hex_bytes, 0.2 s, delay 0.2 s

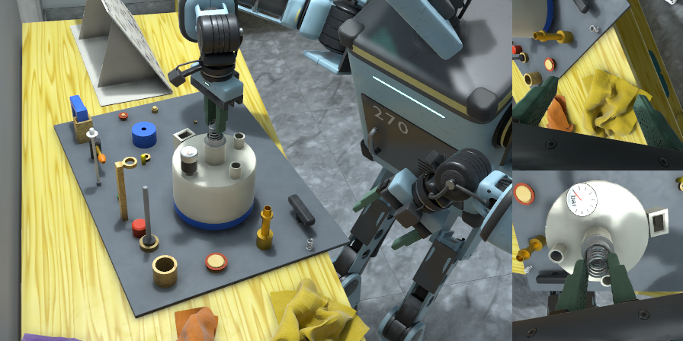R -34 850 1091, 0 100 0, -64 0 77, 24. L 277 880 850, -46 85 25, 75 53 -40, 90. Base. Camera 1911, 4 67 74, 100 -6 0

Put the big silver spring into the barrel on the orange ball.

8087F7839800800800D288008008008008008002E9800800800
